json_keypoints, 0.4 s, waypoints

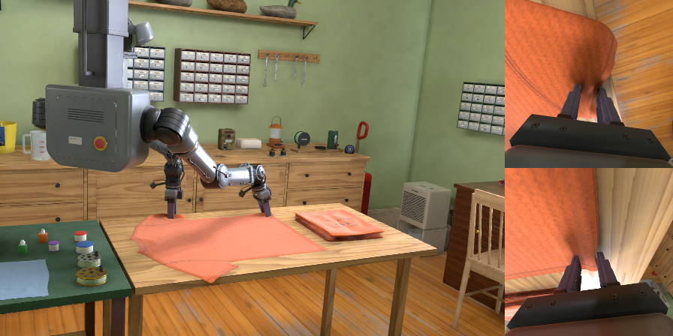R 694 -443 18, 23 -26 -94, 75 66 0, 31. L 468 -66 14, -1 -1 -100, 98 20 -1, 31. Base. Camera -1517 -968 692, 94 26 -20, 28 -96 7
{"right": {"points": [666.9, -412.1, 130.4, 675.0, -460.1, 17.9, 713.2, -426.4, 17.7]}, "left": {"points": [468.3, -64.9, 134.0, 492.7, -60.4, 13.8, 442.5, -70.9, 14.2]}, "base": [0.0, 0.0, 0.000]}

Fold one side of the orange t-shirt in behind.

{"right": {"points": [660.1, -415.4, 124.4, 671.9, -460.2, 11.9, 702.5, -433.3, 11.8]}, "left": {"points": [461.6, -65.6, 131.1, 481.3, -62.0, 11.0, 441.1, -70.1, 11.2]}}
